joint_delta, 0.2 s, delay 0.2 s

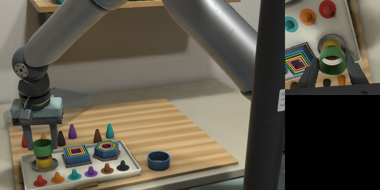R joints -69 38 -21 95 3 44 66, 408 432 79, 20 -5 -98, 26 96 0, 48. Torso joints 515. Base. Camera -519 507 537, 88 -32 -35, -34 -94 0

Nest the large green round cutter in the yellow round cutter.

R501503502504501492500495
